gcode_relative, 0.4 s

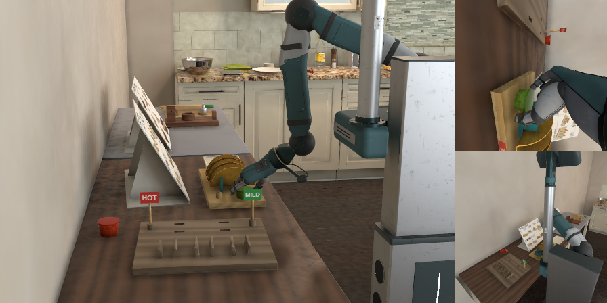R 238 436 45, 62 26 -74, -37 93 1, 44, tips 15 6 124, 15 87 126, 6 43 74. Base. Camera -1429 691 597, 96 -12 -25, -12 -99 -1

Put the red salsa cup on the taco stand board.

G91 G1 X-6.1 Y25.4 Z33.2 A1.7 B5.2 C-2.8 S45.6
M100 (thumb) 0.0 -1.1 0.0
M100 (index) 0.0 1.1 0.0
